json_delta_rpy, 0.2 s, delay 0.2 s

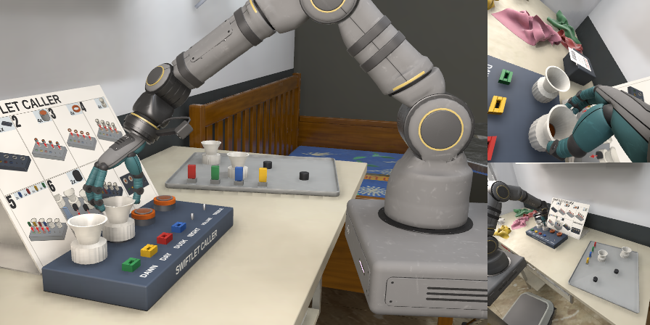R 575 4 108, -1 0 -100, 80 60 0, 51, tips 13 7 104, 20 71 105, 5 71 105. Base. Camera 315 853 395, 5 -97 -24, -100 -6 1

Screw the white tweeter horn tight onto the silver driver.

{"arm": {"position": {"x": -1.1, "y": 0.0, "z": -2.3}, "rotation": {"roll": 0.2, "pitch": -0.1, "yaw": -18.6}, "grip": 0.41}}
